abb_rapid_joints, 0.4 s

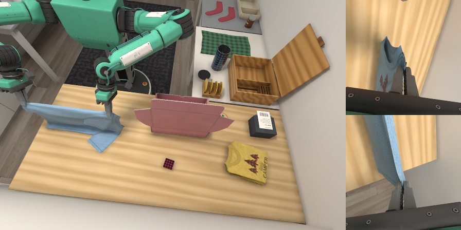R joints 112 37 -99 105 -101 78 -20, 666 -139 213, 50 0 -87, 87 0 50, 4. L joints 130 46 -124 108 89 -62 150, 665 248 213, 50 -1 -87, 87 0 50, 4. Torso joints 515. Base. Camera 984 528 888, -46 1 -89, -11 99 7
T_ROB_R: MoveAbsJ [112.3,36.7,-99.4,105.3,-100.8,77.8,-20.0], vmax, fine, tool0;
T_ROB_R: g_MoveTo 3.6;
T_ROB_L: MoveAbsJ [130.5,45.5,-123.6,107.6,88.7,-62.3,150.2], vmax, fine, tool0;
T_ROB_L: g_MoveTo 4.0;
Set_torso [514.8];
Set_base [0.0,0.0,0.0];

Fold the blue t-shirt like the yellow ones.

T_ROB_R: MoveAbsJ [110.8,38.8,-100.7,112.4,-104.1,77.4,-14.3], vmax, fine, tool0;
T_ROB_R: g_MoveTo 0.9;
T_ROB_L: MoveAbsJ [127.4,49.4,-121.8,114.9,82.4,-63.7,155.7], vmax, fine, tool0;
T_ROB_L: g_MoveTo 1.0;
